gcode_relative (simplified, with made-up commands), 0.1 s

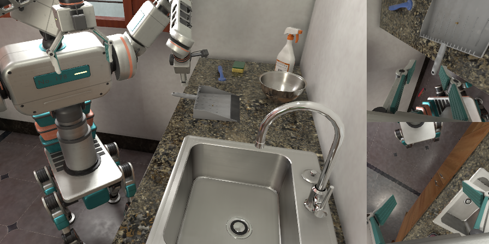R 441 27 1266, 0 0 -100, 0 100 0, 144. L 337 462 1078, -48 40 -78, 62 -48 -62, 57. Camera 1287 -164 1624, -69 45 -57, 54 84 0

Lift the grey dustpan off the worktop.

T1 G91 G1 X0.0 Y0.0 Z0.0 A0.0 B0.0 C0.0 S144.0
T2 G91 G1 X-0.6 Y0.7 Z-1.3 A0.2 B0.5 C-1.2 S57.4
